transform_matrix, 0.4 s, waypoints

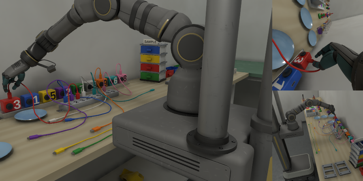R 669 202 104, 51 1 -86, 1 100 2, 5, tips 9 29 103, 13 56 106, 6 37 53. Base. Camera -210 556 326, 62 -74 -26, -77 -64 0
matrix: -0.859 0.013 0.511 0.669 0.019 1.000 0.008 0.202 -0.511 0.017 -0.859 0.104; gripper: 0.005; thumb: 0.009 0.029 0.103; index: 0.013 0.056 0.106; middle: 0.006 0.037 0.053
base: 0.000 0.000 0.000

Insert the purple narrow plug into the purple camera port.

matrix: -0.860 0.012 0.510 0.622 0.018 1.000 0.007 0.201 -0.510 0.016 -0.860 0.183; gripper: 0.009; thumb: 0.012 0.025 0.104; index: 0.013 0.055 0.105; middle: 0.005 0.036 0.062
